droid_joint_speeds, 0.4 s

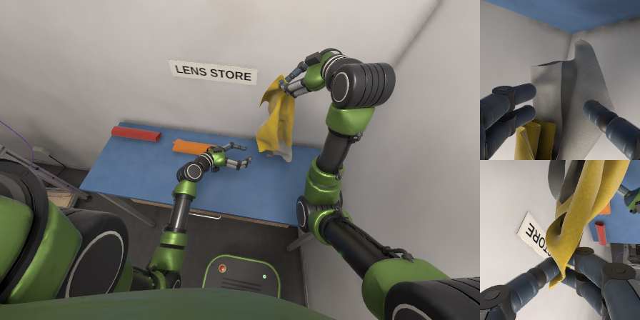R joints -13 30 135 3 -93 -138, 582 -36 1341, 43 58 -69, -90 28 -33, 0, tips 0 -8 146, 12 5 148, -12 4 147. L joints 3 -12 108 53 -35 -148, 533 64 1027, 38 -90 -22, 90 41 -13, 44, tips 0 31 145, 12 -30 146, -12 -30 146. Torso joints 720. Base. Camera 101 12 1710, 51 9 -86, 17 -99 0

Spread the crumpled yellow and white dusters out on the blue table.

[0.00, 0.00, 0.00, 0.00, 0.00, 0.00, 1.00, 0.000, 0.000, 0.000, 0.000, 0.000, 0.000, 0.000, 0.000, 0.000, -0.23, 0.37, -0.52, 0.25, -0.03, -0.09, 0.66, 0.000, -0.002, 0.001, 0.000, 0.007, -0.001, 0.000, 0.007, -0.001, 0.000, 0.000, 0.000, 0.000]
